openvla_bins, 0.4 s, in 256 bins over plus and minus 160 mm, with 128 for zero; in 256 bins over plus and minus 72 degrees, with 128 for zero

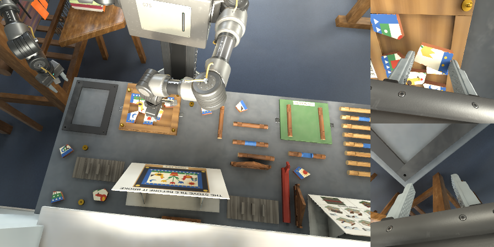R -600 -188 1195, -1 35 93, -53 79 -30, 64. L -133 -51 1179, -1 33 94, -30 90 -32, 60. Base. Camera 1179, 1 -35 -94

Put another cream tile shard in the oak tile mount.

128 128 128 128 128 128 149 66 132 140 127 123 112 118 128 128 128
